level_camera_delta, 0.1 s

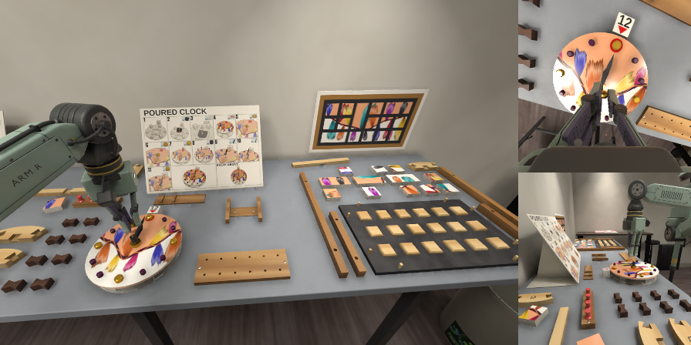R -309 382 365, 0 100 1, 91 0 41, 9. Base. Camera 1362, 0 55 83, 100 0 0

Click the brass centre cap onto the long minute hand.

R495511489499500500492 B500500500
